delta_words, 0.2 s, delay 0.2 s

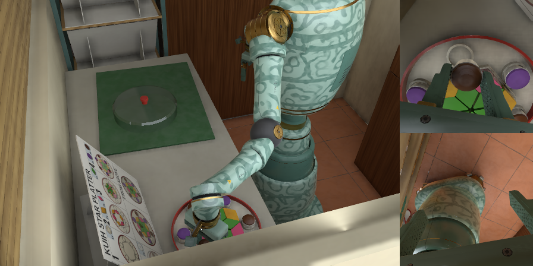R 234 1041 1567, -1 100 -1, 56 1 83, 110. L 16 964 601, 0 100 1, -76 -1 65, 40. Base. Camera 1034, 0 67 74, 100 0 0

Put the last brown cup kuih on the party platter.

R down 1 away 1 tipaway 0 L up 1 away 1 tipaway 0 close 5 B491507500
